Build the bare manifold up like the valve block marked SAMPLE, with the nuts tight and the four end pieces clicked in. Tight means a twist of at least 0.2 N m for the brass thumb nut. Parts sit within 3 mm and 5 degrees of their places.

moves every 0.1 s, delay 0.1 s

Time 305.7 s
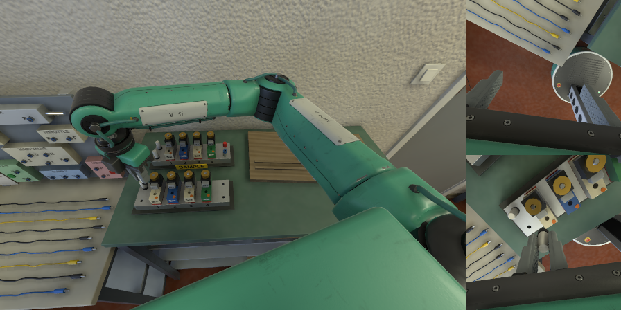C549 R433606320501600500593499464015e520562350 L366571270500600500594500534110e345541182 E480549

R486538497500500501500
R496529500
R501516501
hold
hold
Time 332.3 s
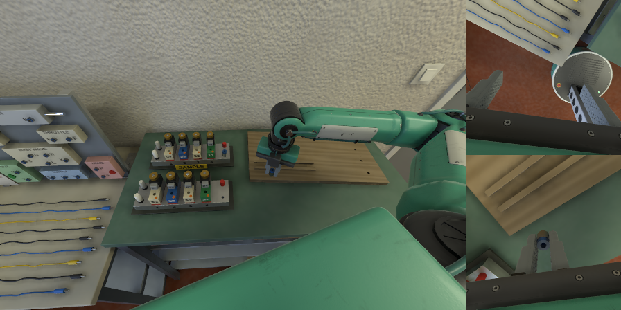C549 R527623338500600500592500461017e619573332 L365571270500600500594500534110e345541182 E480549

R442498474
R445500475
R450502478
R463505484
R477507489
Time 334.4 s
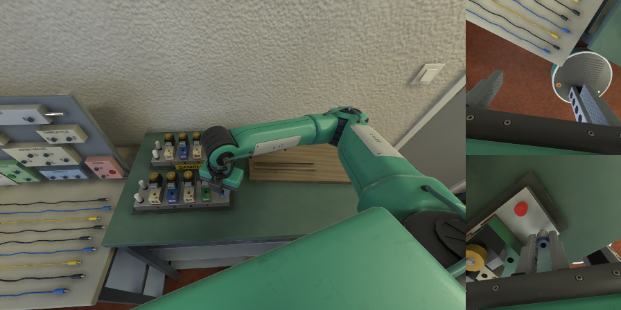C549 R490628321500600500593500464017e578584351 L365572270500600500594500534110e345541182 E480549

hold
hold
hold
R501502499
R501505499
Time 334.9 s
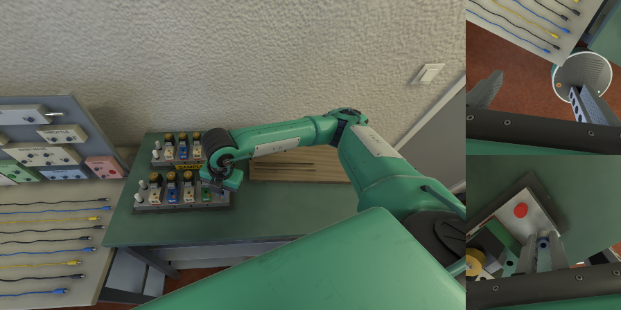C549 R490629322500600500593500464017e578585351 L365572270500600500594500534110e345541182 E480549

R501507499
R501507500
R501510500
R501512500499500500500
hold
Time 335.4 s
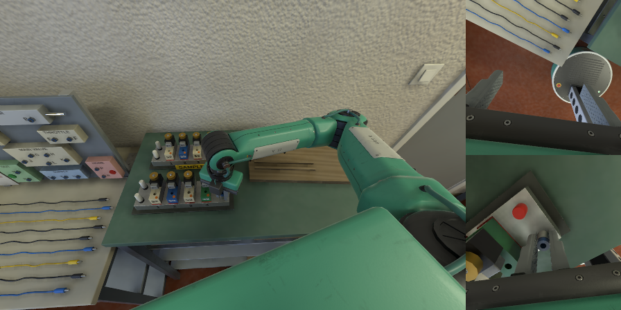C548 R489632322500600500593500464017e578586351 L365572270500600500594500534110e345541183 E480549

hold
R502505499
R502502499
hold
hold
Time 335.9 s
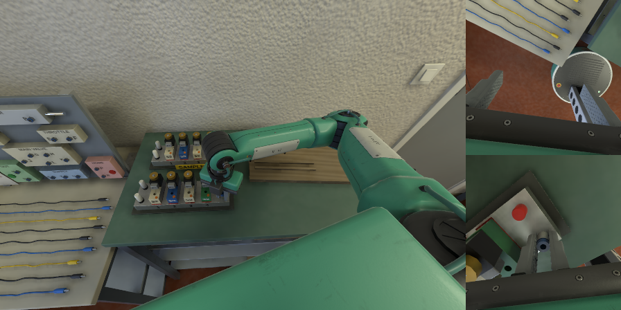C549 R490632322500600499593500464017e578586350 L365572270500600500594500534110e345541182 E480549

hold
hold
R502499500
R502497500
R502496500
hold
hold
R501499499
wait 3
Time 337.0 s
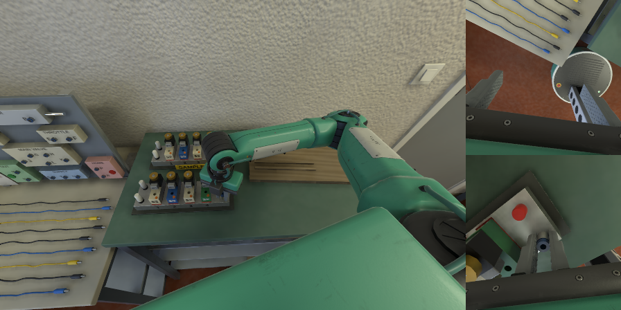C549 R490632322500600499593500464017e578586350 L365571270500600500594500534110e345541182 E480549

R502499499500500500510
hold
hold
hold
R501495500
R501485500
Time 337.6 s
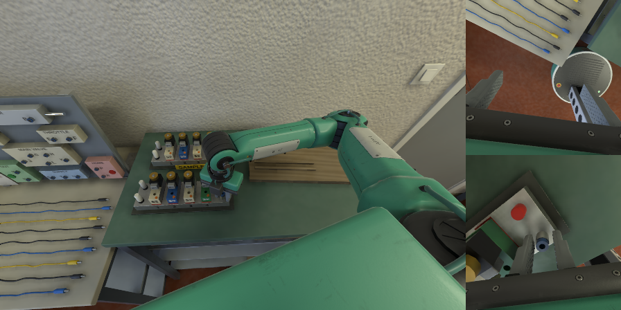C549 R490632321500600499593500464027e578586350 L365572270500600500594500534110e345541182 E480549

R502471500
R503457501e497471508
R508448503500500500540e501455508
R517443506500500499540e512455504
R528445511500500500540e528451496
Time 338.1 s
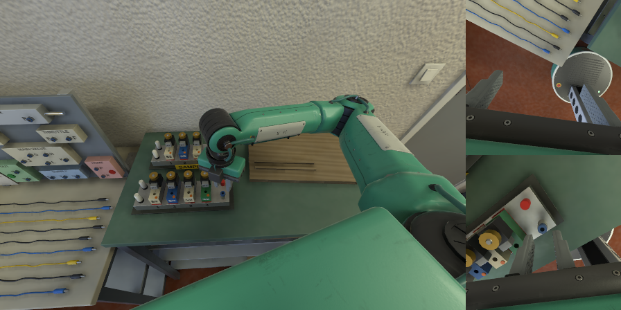C549 R491614322500600499593500464028e578573353 L365571270500600500594500534110e345541182 E480549

R540456516500500500520e546458489
R548470520e555477481
R549484520e553494476
R542495518
R528509511
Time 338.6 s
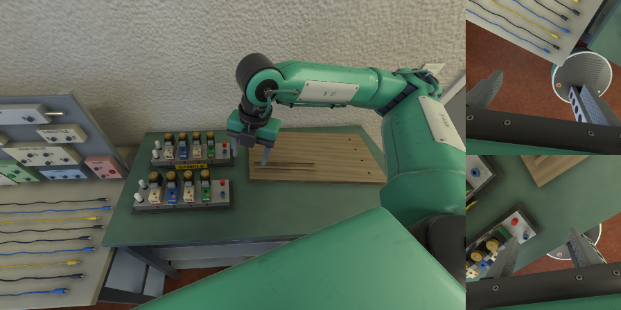C549 R511593331499600500593501464070e602557346 L365571270500600500594500534110e345541182 E480549

R514513505500500499500
R505508501
hold
R501500499
hold
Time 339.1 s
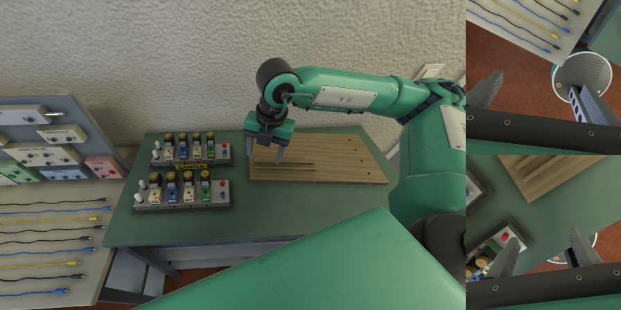C549 R519597335500600499593500464070e610559341 L365572270500600500594500534110e345541182 E480549

hold
hold
hold
hold
hold
